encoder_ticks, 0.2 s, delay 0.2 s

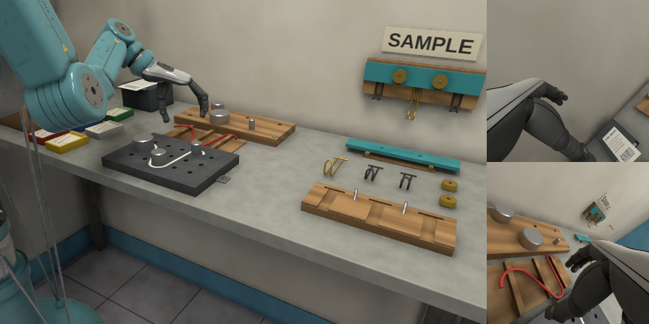R joints 12 17 -35 108 -30 -101 78, 423 -247 81, 10 -17 -98, 61 -77 19, 74, tips 15 2 124, 21 91 126, 4 91 125. L joints 95 17 -70 92 57 -97 66, 536 45 414, 0 0 -100, -100 0 0, 96, tips 15 12 123, 21 -106 124, 4 -106 125. Torso joints 414. Base. Camera -193 -853 384, 73 51 -45, 58 -81 2
2180,2236,1654,3279,1702,899,2936,74,15,2,124,21,91,126,4,91,125,3130,2246,1246,3091,2692,941,2801,96,15,12,123,21,-106,124,4,-106,125,414,0,0,2048

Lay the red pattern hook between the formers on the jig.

2218,2225,1656,3211,1694,931,2948,75,15,2,124,21,92,126,4,92,125,3130,2246,1246,3090,2692,941,2801,96,15,12,123,21,-106,124,4,-106,125,414,0,0,2048
